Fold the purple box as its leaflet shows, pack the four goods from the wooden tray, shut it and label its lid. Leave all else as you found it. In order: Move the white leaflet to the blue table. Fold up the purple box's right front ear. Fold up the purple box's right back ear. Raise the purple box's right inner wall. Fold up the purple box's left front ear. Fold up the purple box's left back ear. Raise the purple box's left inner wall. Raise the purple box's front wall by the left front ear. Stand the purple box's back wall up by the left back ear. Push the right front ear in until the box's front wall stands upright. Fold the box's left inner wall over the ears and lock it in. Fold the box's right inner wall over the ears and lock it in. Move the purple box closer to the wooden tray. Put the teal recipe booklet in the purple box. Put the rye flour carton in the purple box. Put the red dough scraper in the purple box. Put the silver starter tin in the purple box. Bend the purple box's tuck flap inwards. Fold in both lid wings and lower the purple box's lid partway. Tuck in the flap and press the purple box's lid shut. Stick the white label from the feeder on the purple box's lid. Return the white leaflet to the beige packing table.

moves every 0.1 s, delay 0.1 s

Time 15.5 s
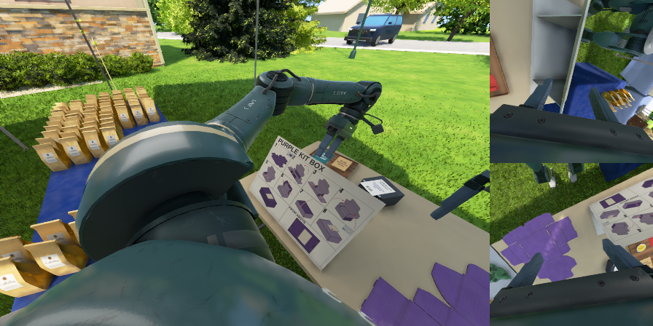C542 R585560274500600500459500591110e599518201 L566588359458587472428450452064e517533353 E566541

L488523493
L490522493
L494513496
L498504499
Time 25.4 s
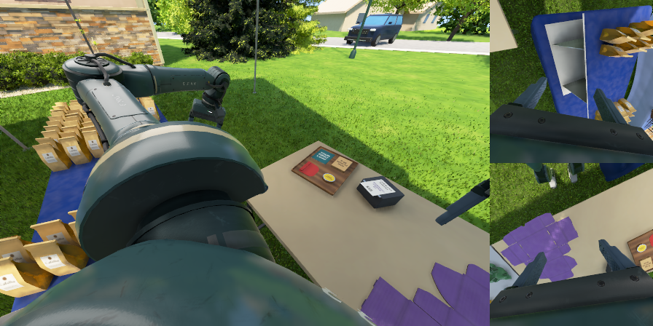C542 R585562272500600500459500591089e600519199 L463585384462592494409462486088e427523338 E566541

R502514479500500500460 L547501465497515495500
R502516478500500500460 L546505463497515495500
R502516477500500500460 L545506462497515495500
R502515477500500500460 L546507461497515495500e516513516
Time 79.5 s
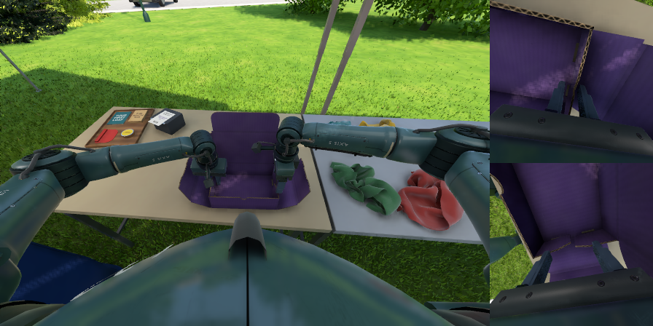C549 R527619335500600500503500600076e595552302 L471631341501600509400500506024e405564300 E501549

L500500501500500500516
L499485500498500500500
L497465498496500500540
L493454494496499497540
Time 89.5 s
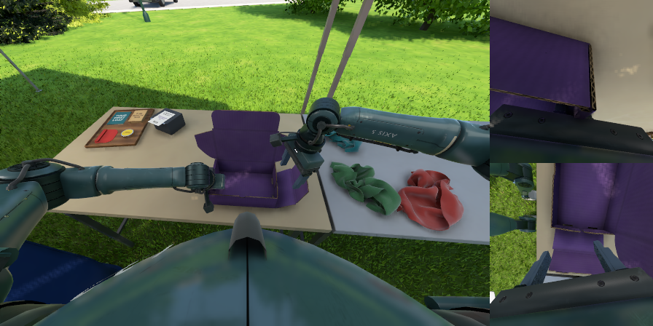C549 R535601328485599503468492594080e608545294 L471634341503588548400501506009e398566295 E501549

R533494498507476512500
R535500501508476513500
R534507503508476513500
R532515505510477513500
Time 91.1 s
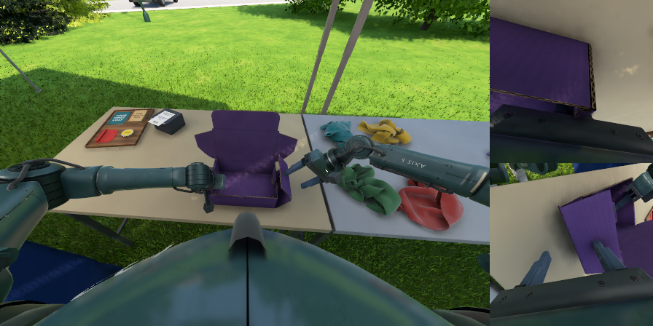C549 R539617335436577505425436515080e621557274 L471634341503588548400500506009e399566295 E501549

R466503503505494500500
R470506502503496499500
R475507502501498499493
R482508502500499495500
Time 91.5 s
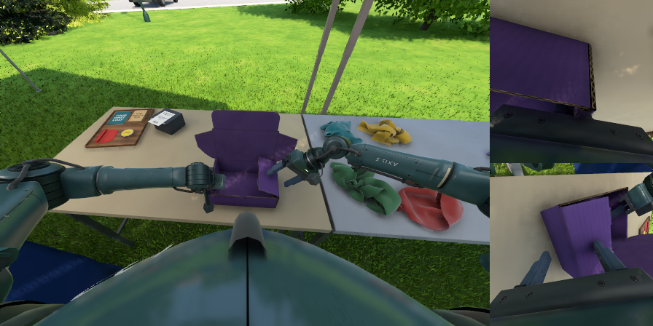C549 R524619336436577505424436506077e613560283 L471634341503588548400500506009e399566295 E501549

R488509502499500491493e487495517
R494509501499500486493
R498509501499500483493
R501509501498500481493
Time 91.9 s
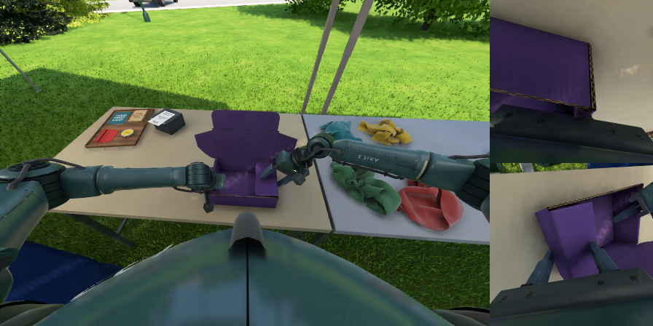C549 R521622337449586504414449506063e609558289 L471634341503588547400500506009e399566295 E501549

R502509501498500481493
R502509500498500481493
R502510500498500481493
R504510500498500482493
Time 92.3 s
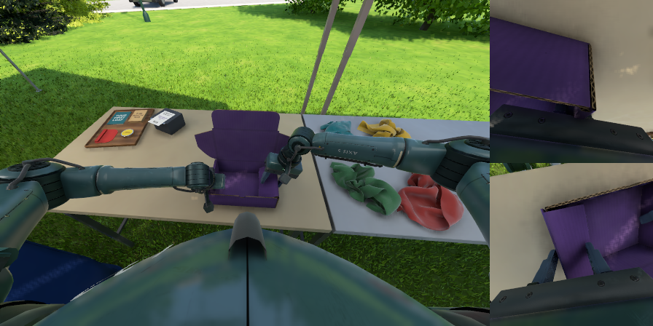C549 R521625337475597502403475507049e600555298 L471634341503588547400500506009e399566295 E501549

R505509500499500483493
R505508502504500486493
R504508504510500491493
R504508506515500495493
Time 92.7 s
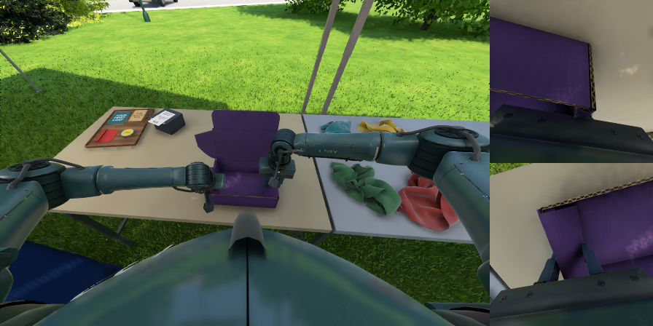C549 R524629337498600506400498507036e591553304 L471634341503588547400500506009e399566295 E501549

R504507506517500497493
R506505507518501498493
R506505508518501498493
R507504509518500498493
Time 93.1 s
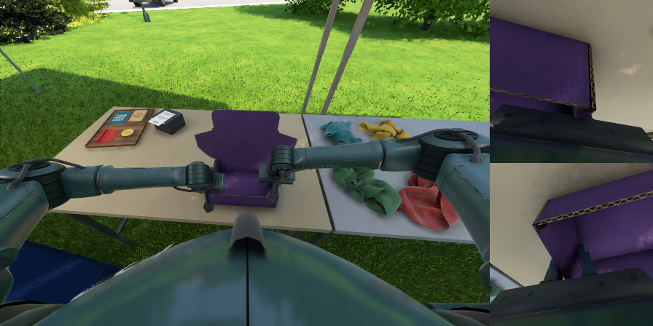C549 R525631339502595531400499508023e592554303 L471634341503588547400501505009e399566295 E501549

R507504509517500498493
R506504506511501498493
R506503504505501499493
hold
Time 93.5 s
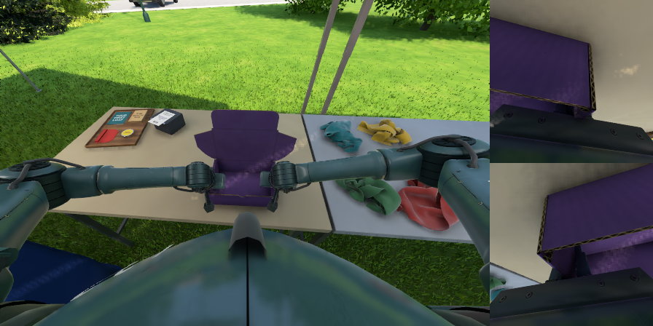C549 R526631341502587549400499507013e594556302 L471634341503588547400500505009e399566295 E501549

R504503504500501498495
hold
hold
hold
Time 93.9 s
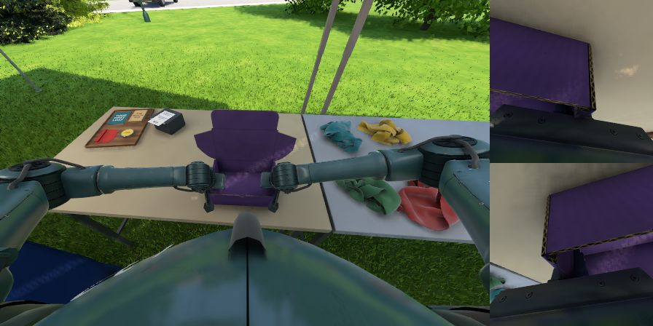C549 R526631341502587550400499506009e594556301 L471634341502588547400500505009e399566295 E501549

R504502503500502499497
R504502503500502499497
R504502503500502499497
hold
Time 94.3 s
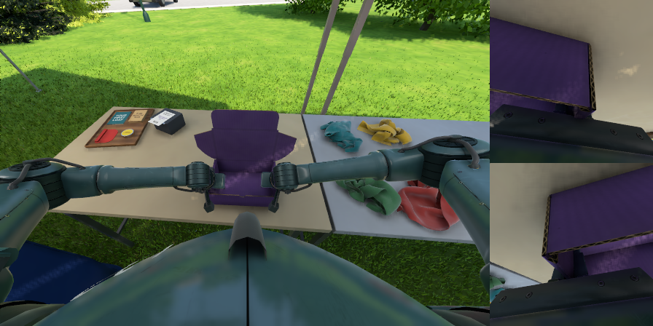C549 R526631341502587550400499506009e594556301 L471634341503588547400500505009e399566295 E501549

hold
R504506503
R504509503
R504513503
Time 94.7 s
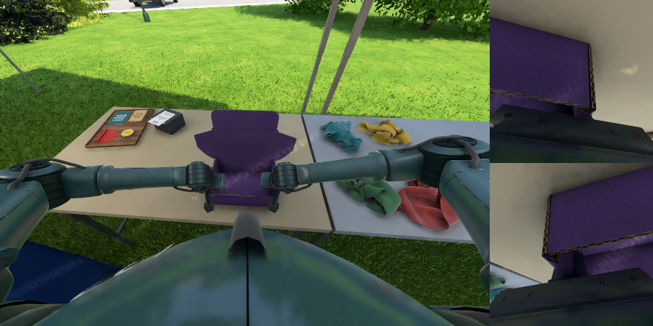C549 R526631341502587550400499506008e594556302 L471634341503588547400500505009e399566295 E501549

R505516503
R505520503
R505523502
R505523502500502499508
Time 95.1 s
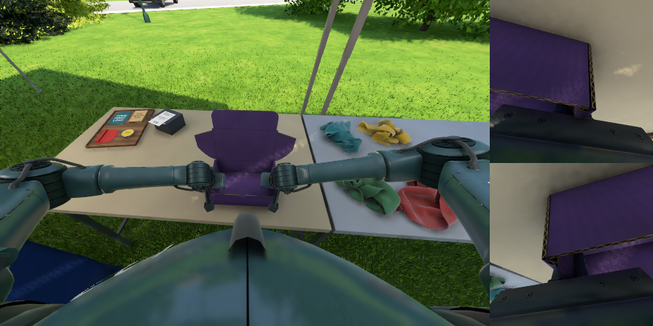C549 R526632342502586550400499506009e594557302 L471634342503589546400501505009e399566296 E501549

hold
R505522502499502499508
R505518502500501499508
hold
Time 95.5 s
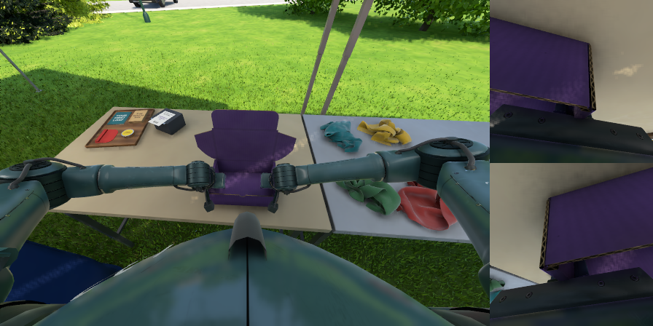C549 R526633342503587549400499507010e594557302 L471634342503589546400500505009e399566296 E501549

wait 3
R505508503501501499505 L498503501505501500505
R505499503 L498499501
R504489504 L499490502
R504480506 L499480503
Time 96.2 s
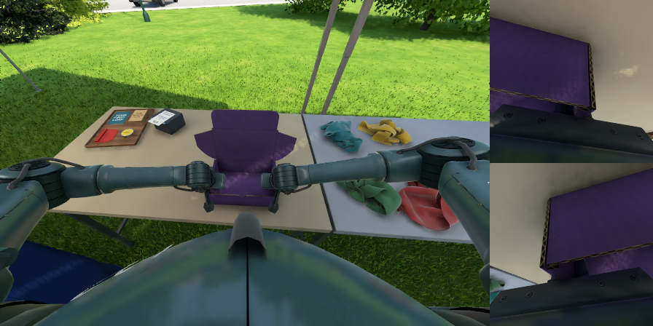C549 R526633341502587549400499506010e594557301 L471633341503588547400501505009e399566295 E501549

R505474511 L499474508
R506473518499501499500 L500472514501500501500
R507472523 L501472517
R507472524499501499500 L502471519501499501500
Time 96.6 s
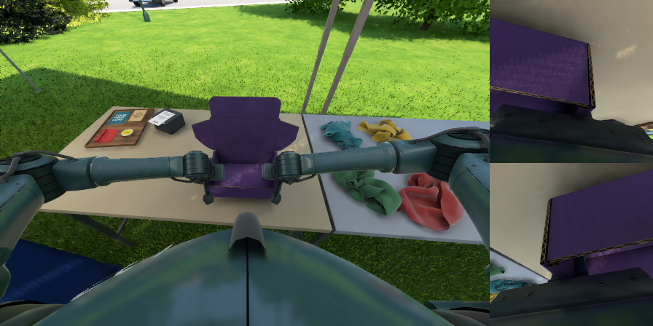C549 R527622345502586551400499505009e596551301 L471623345502587549400500504009e399562297 E501549

R507471525499501499500 L502471519501499500500
R506473524499501500500 L501473518500499500500
R505484515499501500500 L500483511
R504494506
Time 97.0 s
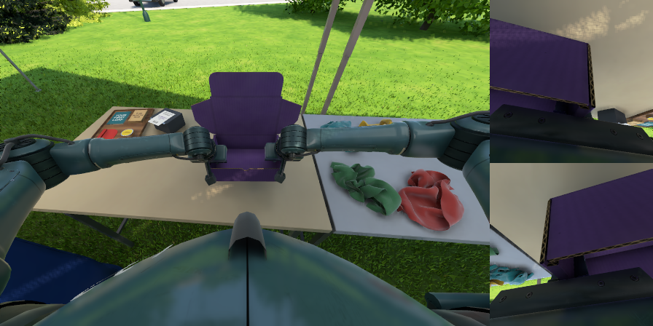C549 R528609356500586551400499502009e597543302 L473610354501587549400500501009e401555301 E501549

R503499502499502499500
R503500502 L498500500
hold
hold
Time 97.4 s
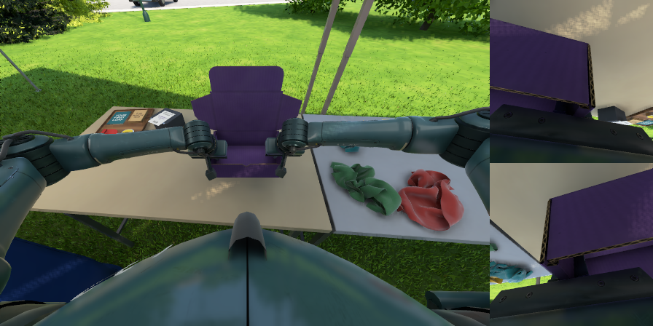C549 R528608356500586551400499502009e597543302 L473610354501587549400501501009e401555301 E501549

B500501499
B500504497
B499507495
B499509493
B499512491
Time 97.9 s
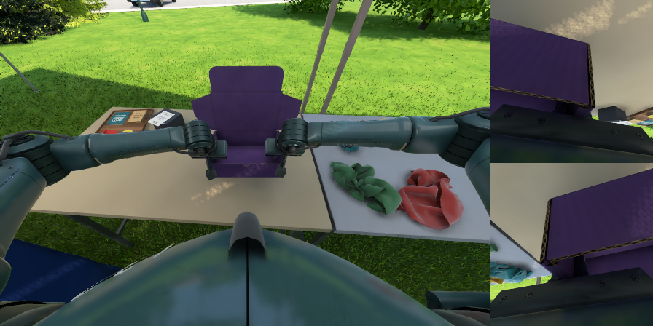C549 R528608356500586550400499502009e597543302 L473610354501587549400501501009e401555301 E501549

B499515488
B499517486
B499519485
B498521483
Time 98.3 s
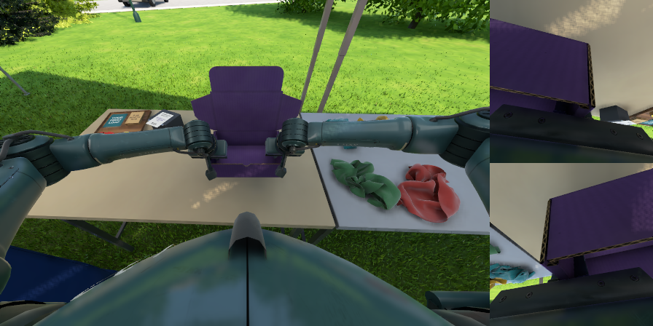C549 R528608356500586551400499502009e597543302 L473610354501587549400501501009e402555301 E501549

B498524481
B498526480
B498528479
B498530477
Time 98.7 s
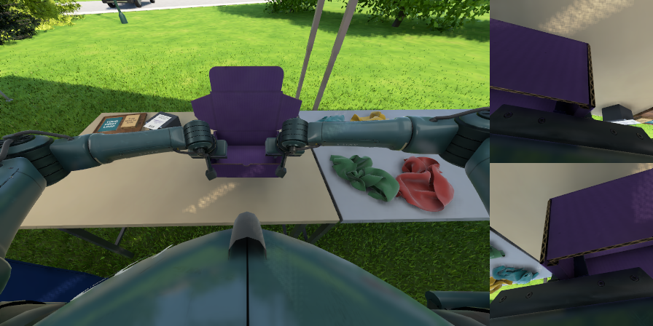C549 R528608356500586551400499502009e597543302 L473610354501587549400501501009e401555301 E501549

B498532475
B498533474
B498534473
B498535472
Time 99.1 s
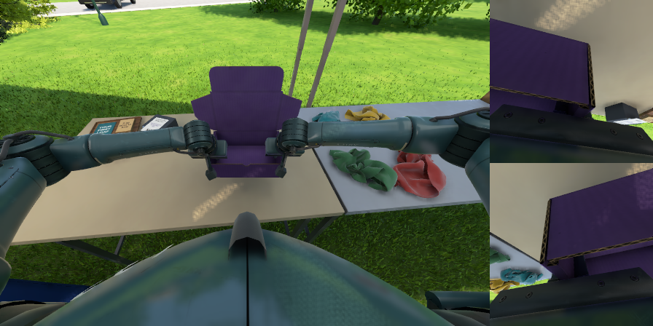C549 R528609356500586551400499502009e597543302 L473610354501587549400501501009e401555301 E501549

B498537471
B497538471
B497538471
B498538470
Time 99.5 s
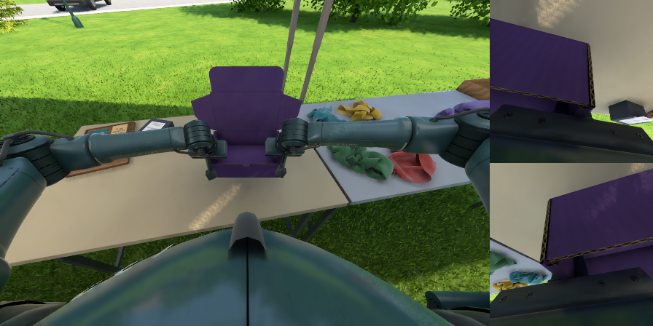C549 R528609356500586551400499502009e596543301 L473610354501587549400501501009e400555302 E501549

B498539469
B498539469
B497539469
B497539470
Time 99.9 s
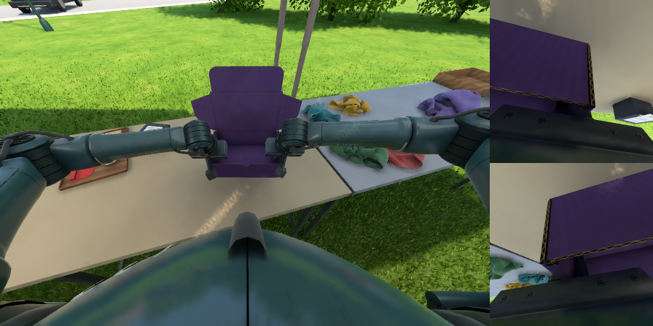C549 R529609356500586551400499502009e597543302 L473610354501587549400501501009e402555301 E501549

B498539470
B498538470
B498537471
B498536472
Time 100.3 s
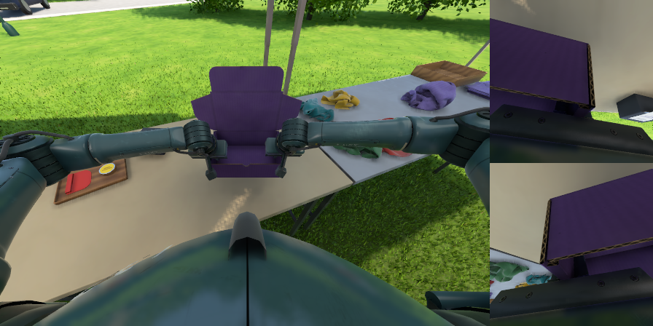C549 R529609356500586550400499502009e596543301 L473610354501587549400501501009e400555302 E501549

B498535473
B498533474
B498532475
B498530476
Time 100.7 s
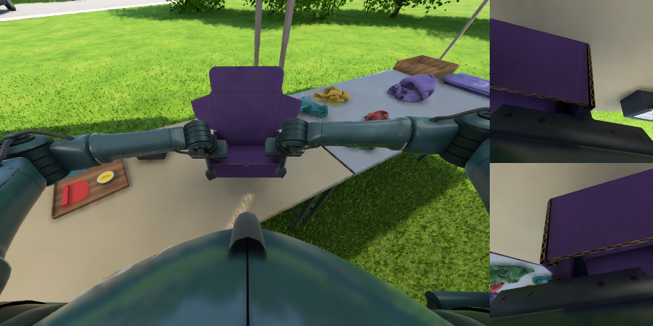C549 R529609356500586551400499502009e597543302 L473610354501587549400501501009e402555301 E501549

B498528478
B498526480
B498525481
B498523482
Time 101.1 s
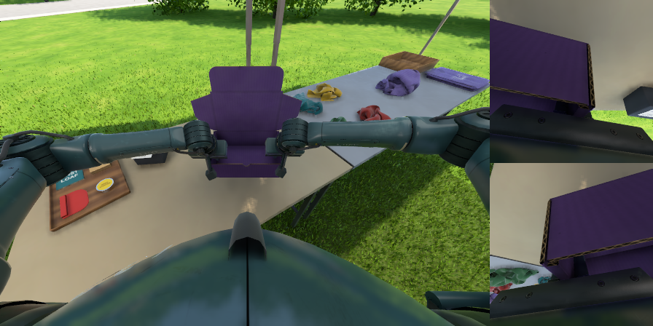C549 R528609356500586551400499502009e597543302 L473610354501587549400501501009e402555301 E501549

B498520484
B499517486
L499499499501501501500 B499515488
B499513490
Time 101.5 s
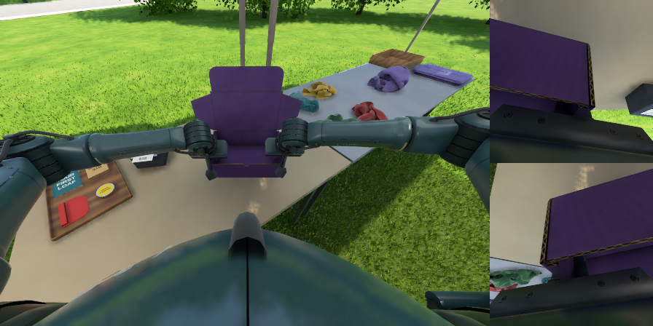C549 R529608356500586551400499502009e597543302 L473610354501587549400501501009e402555301 E501549

B499510492
B499507494
L499500500 B500505497
hold
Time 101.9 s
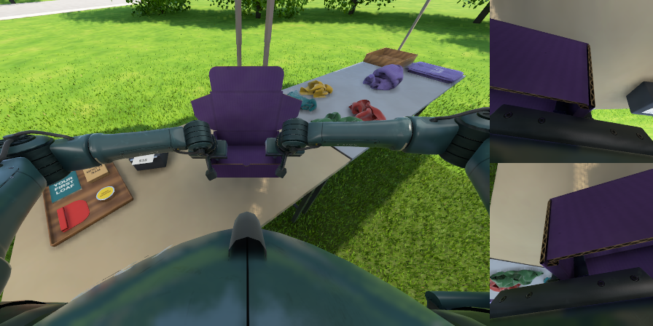C549 R529609356500586551400499502009e597543302 L473610354501587549400500501009e402555301 E501549

hold
hold
R500500500500500500500 L500500500500500500500
R500503500e500503500 L500503500e500503500
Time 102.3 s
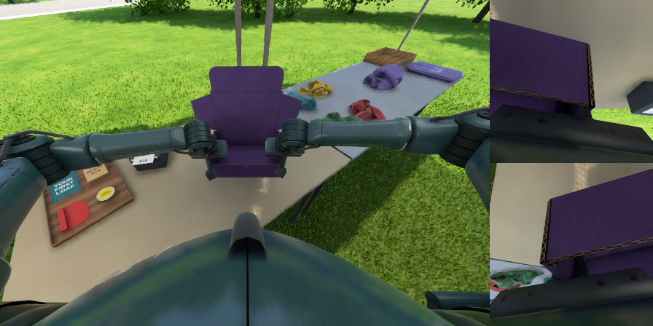C549 R528609356500586551400499502009e597543302 L473610354501587549400500501009e401555301 E501549

R500510500e500510500 L500510500e500510500
R500518500e500518500 L500518500e500517500
R500524500e499522500 L500524500e500522500
R500526500e499523500 L500526500e500523500
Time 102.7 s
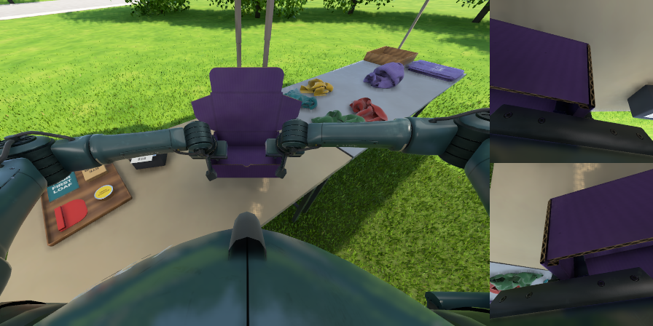C549 R529609356500586551400499502009e597544302 L473610354501587549400501501009e402556301 E501549

R500523500e500522500 L500523500e500522500
R500520500e500521500 L500520500e500521500
R500519500e500520500 L500519499e500521500
R500518500e500520500 L500518499e500520500
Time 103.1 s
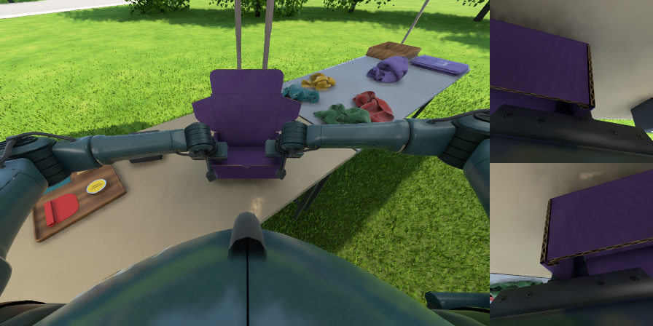C549 R529610356500586551400499502009e597544302 L473611354501587549400501501009e402556301 E501549

R500514500e501517500 L500514500e499517500
R500506500e500509500 L500506500e500509501
hold
hold
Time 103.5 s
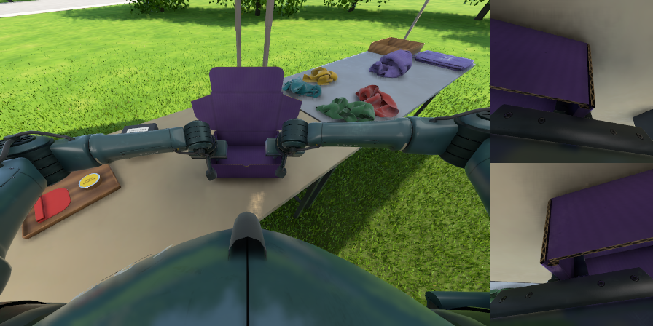C549 R528608356500586551400499501009e597543302 L473610354501587549400501501009e402555301 E501549

L500501500
hold
E502500
E517500
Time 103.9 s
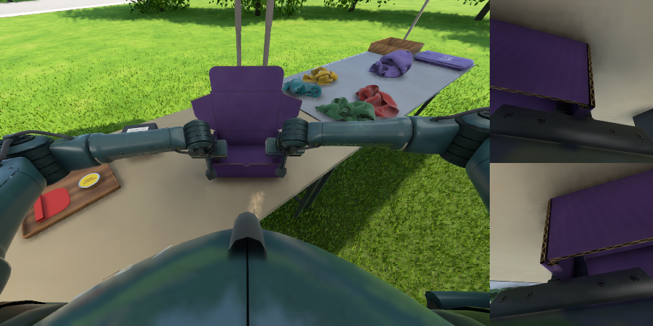C549 R529608356500586551400499501009e597543302 L473610354501587549400501501009e402555301 E501549

E544500
E573500
E587500
E580500
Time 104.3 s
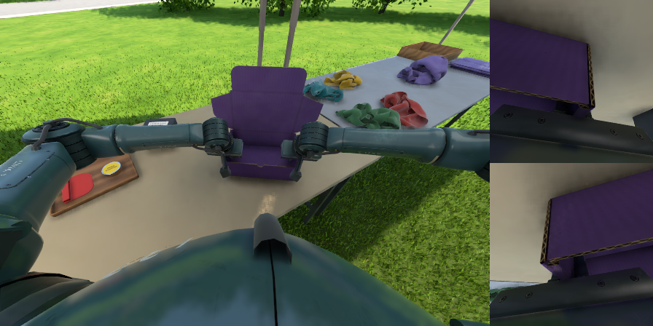C549 R547608350508586550401499517009e607543286 L492610357509587549401501516009e413555315 E509549

E553500
hold
R500500500
hold
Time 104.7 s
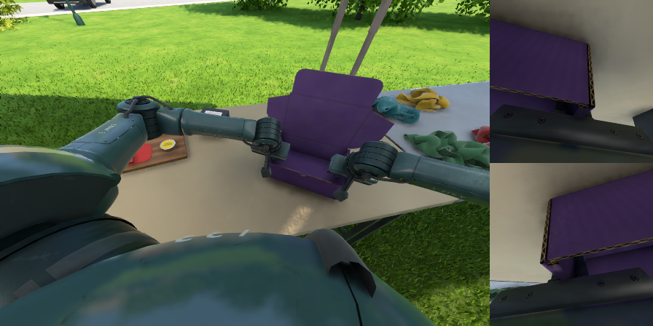C549 R578608333521586546410499543009e617543255 L526610354522587544409501542009e439555335 E525549

hold
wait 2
R500503500 L500503500
R500506500 L500506500
R500507500 L500507500
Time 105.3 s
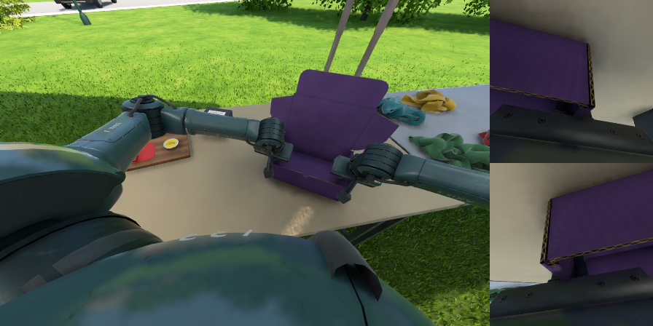C549 R579609332522586546410499544009e618543254 L528610354522587544410501543009e440556336 E526549

R500507500 L500506500
hold
R500503500 L499504500
hold
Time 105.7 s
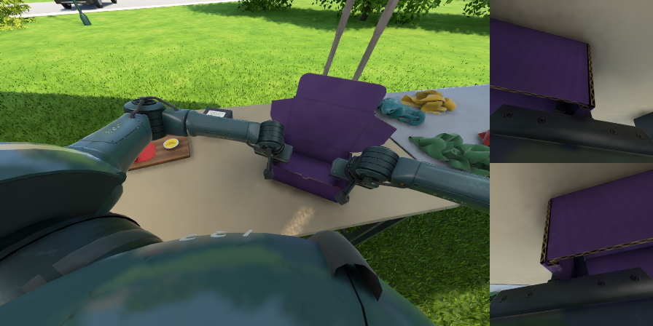C549 R579611332521586545410499544009e617544254 L528612354522587544410500544009e441556336 E526549

hold
R500500500500500500500 L500500500500500500500
hold
hold
hold
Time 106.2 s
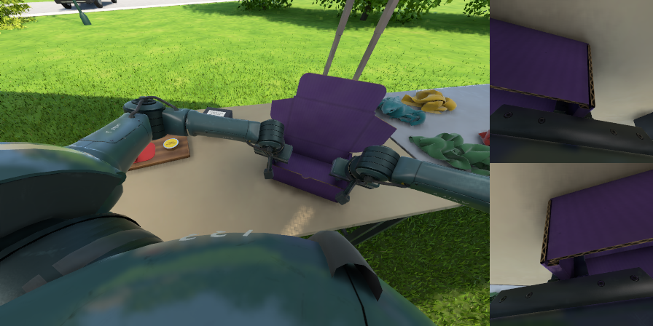C549 R579611332521587545410499544009e617544254 L528612354521587544410500543009e441556336 E526549

R500500500500500500511 L500500500500500500511
hold
R500501500 L500501500
hold
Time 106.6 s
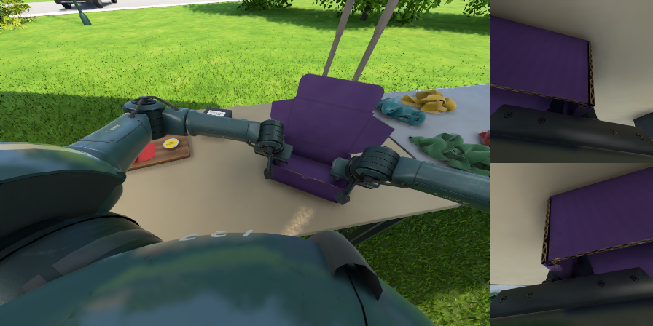C549 R579611332521587545410499544020e618544254 L528611354521588543410500543020e441556336 E526549

R499498501500500500540 L502498502501500500540
R497493503499500500540 L508492504501501500540
R497483503495499501537 L510482504497502502537
R499470498489499504500 L503470500491501505500
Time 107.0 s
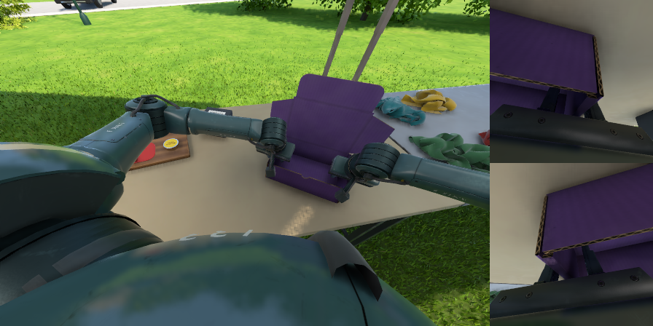C549 R578607333520588542410500543047e617542255 L530608355521588542411500545047e443554336 E526549

R501462492486500507489 L494462497486500507540
R502462488485501507500 L488462498485499507540
R503469486487502507500 L480469501488498506536
R503480484492505505500 L465483508493495503500
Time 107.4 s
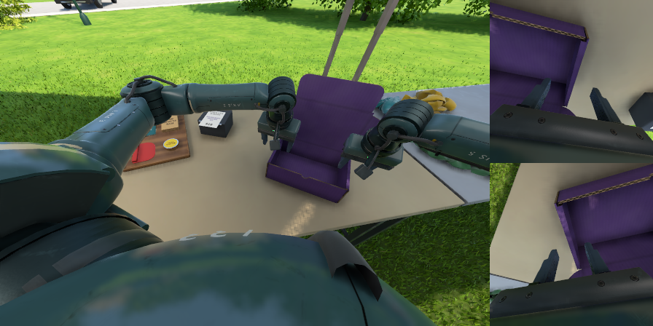C549 R578593329512596525410500544045e617535255 L526593354512596525410500544078e444547338 E526549

R503489483496508503500 L452494514497492501500
R502493482498509502500 L447500517499491500500
R504495480498509502500 L447501517500492500500
R504495480498508502500 L447500517500492500500
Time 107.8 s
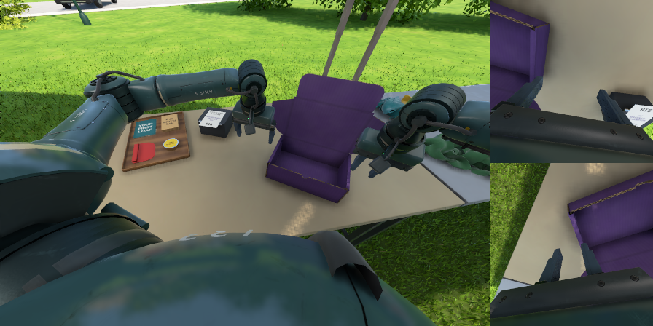C549 R580588321510598518416499554036e619532251 L506591360508597522406500534101e429544336 E526549

R504495480498508502500 L446500517500491500500
R504495480498508502500 L446501517500491501500
R503495479498508502500 L447501517500491501500
R503495479497509502500 L447500517500491500500
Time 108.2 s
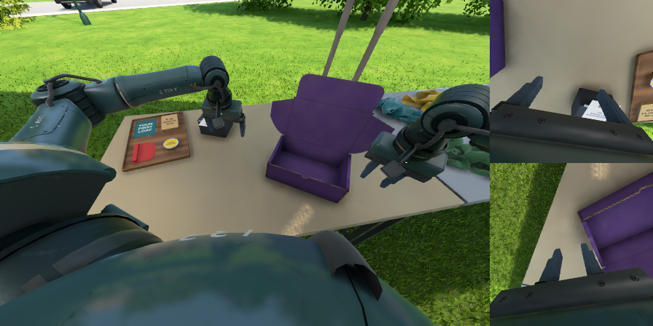C549 R582586312509599514423498564036e623531245 L482591368505597523402500521101e411543328 E526549

R504495480497509502500 L446500517500491500500
R504495480498508502500 L446501517499492500500
R504495480498508502500 L446501517499492500500
R503495480498509503500 L446500517500491501500
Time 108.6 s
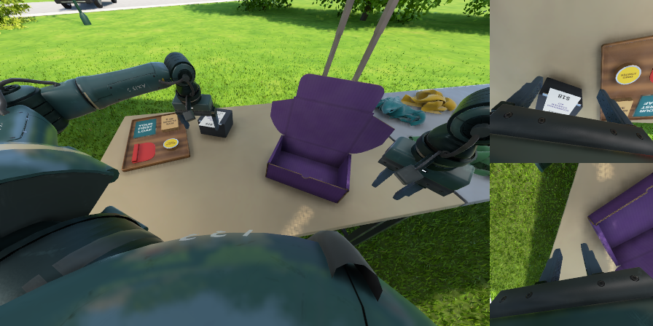C549 R584583303507599510432498574036e625531238 L458591376503597522400501508101e398542318 E526549

R503495480497509502500 L446500517500491501500
R504495480497508502500 L447500517500491500500
R503495480498508502500 L446500517500491500500
R503495479498508502500 L446500517500491501500
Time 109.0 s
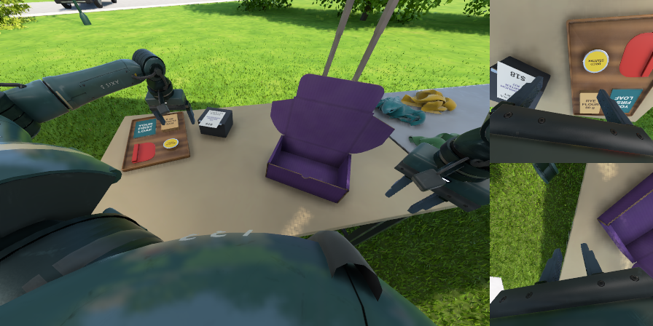C549 R585581294505600505443498582036e628530231 L434591383499598522400501494101e391540311 E526549

R504495480498508502500 L447501517500492501500
R504495480497508503500 L447501517500492501500
R503495481497508502500 L447502516500491500500
R503496483498507502500 L450507515500491500500
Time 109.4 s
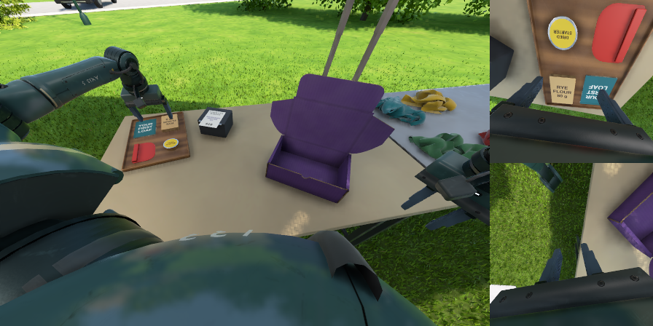C549 R587579285502600501453499588036e629530223 L411592391496598521402500482101e388539308 E526549

R502497488499506502500e501496487 L454515514500491501500
R501498494 L458526513500491501500
L466529511500493501500
L482518506
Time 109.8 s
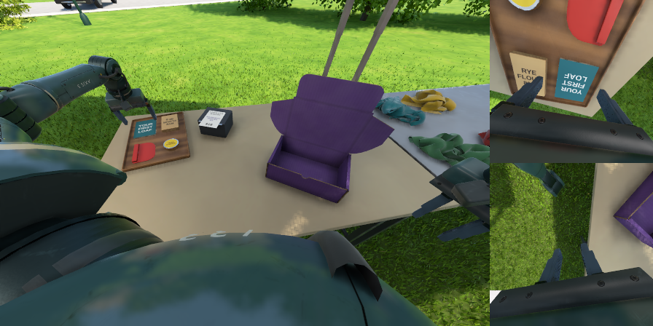C549 R587578280500600500460500591036e630529218 L391600397493598520405500468101e390541310 E526549

hold
hold
hold
hold
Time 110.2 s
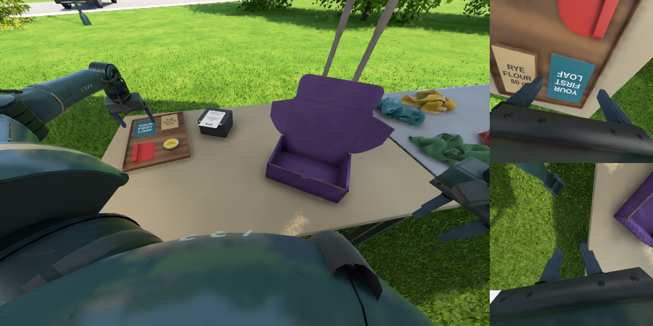C549 R587578280500600500459500591036e630529218 L388603398493598520406500467101e392543312 E526549

hold
R500500499 L500499499
hold
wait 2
L501509508500501500500e508502510
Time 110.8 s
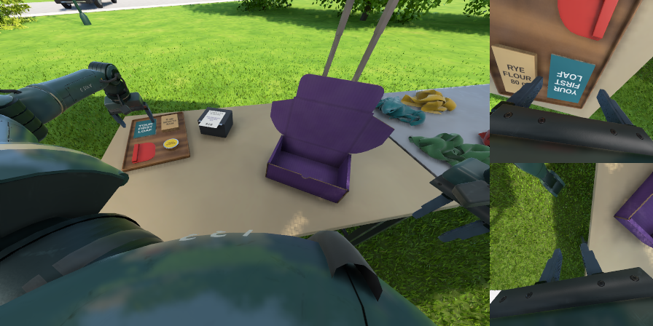C549 R587578280500600500459500591036e630529218 L388603398493598520406500467101e391542312 E526549

L501518514500502500500e515505516
L501520512
L500517504
L499514500
